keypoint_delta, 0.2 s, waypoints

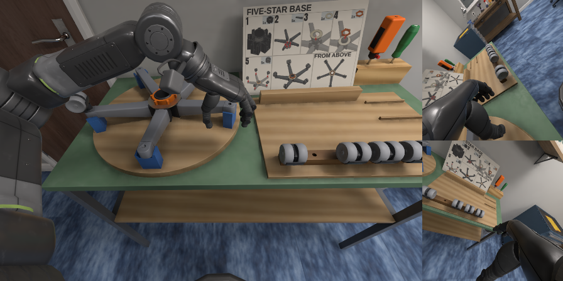R 427 178 13, 0 100 0, 37 0 93, 96, tips 15 -12 123, 21 106 124, 4 106 125, -13 107 122, -28 104 102. L 18 290 315, -1 100 4, -100 -1 -6, 67, tips 15 -6 124, 21 -88 125, 4 -88 125, -13 -88 122, -27 -90 109. Base. Head 22 39. Camera 433, -5 74 67, 100 7 0

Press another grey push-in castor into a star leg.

R500500500 L560508482503500504495500498t500500500i500500500m500500500r500500500 B500500500
